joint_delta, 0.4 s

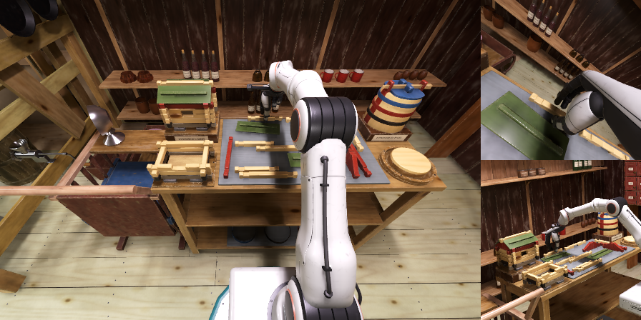R joints 0 40 68 -11 41 -10, 855 24 51, -1 0 -100, 100 0 -1, 28, tips 21 41 177, 33 90 178, 9 91 178, -14 57 94, -31 56 84. Torso joints 369. Base. Camera 21 156 634, 67 -1 -74, -1 -100 0

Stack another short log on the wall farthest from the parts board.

R500505497501498501498t500501500i500499500m500499500r500500500l500500500 B500500500
